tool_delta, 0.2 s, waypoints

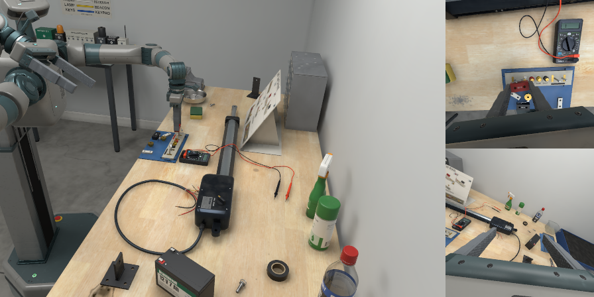R -367 361 905, 85 50 -15, -1 -27 -96, 128. L -166 741 1426, 0 100 1, -4 1 -100, 48. Base. Camera 1721, 3 51 86, 100 -6 0

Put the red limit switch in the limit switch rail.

R500501499500500500500 L502498501501501509492 B500499500
